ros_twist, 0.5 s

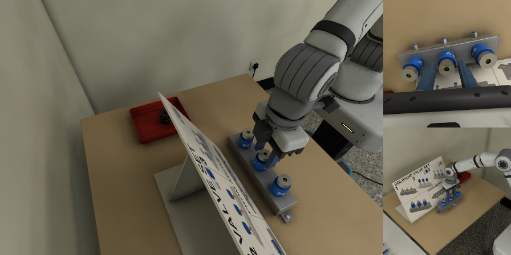R 579 139 91, 0 0 -100, 15 99 0, 40. Base. Camera 854 316 514, -28 -58 -76, -90 43 1

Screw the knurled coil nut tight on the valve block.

twist: {linear: {x: 0.000, y: 0.000, z: 0.000}, angular: {x: 0.00, y: 0.02, z: 2.24}}
gripper: {position: 0.040}
cmd_vel: {linear: {x: 0.000, y: 0.000}, angular: {z: 0.000}}
